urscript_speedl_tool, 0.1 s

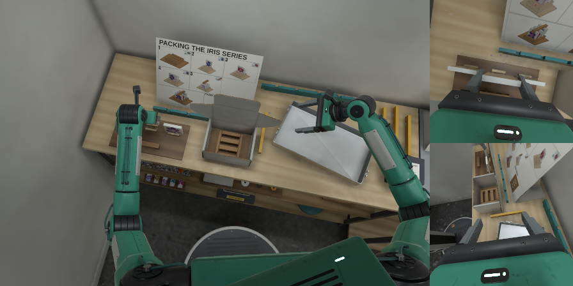R 321 1015 448, -69 70 15, 20 -1 98, 90. L -249 1140 506, 7 92 39, 98 1 -18, 76. Base. Camera 1270, 1 94 33, 100 -2 0

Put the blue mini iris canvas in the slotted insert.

speedl(in_tool([0.000, 0.000, 0.000, 0.00, 0.00, 0.00]), a=5) # right
rq_move(47) # right
speedl(in_tool([0.051, 0.131, -0.123, 0.00, 0.00, 0.00]), a=5) # left
rq_move(88) # left
set_base([0.000, 0.000, 0.00])
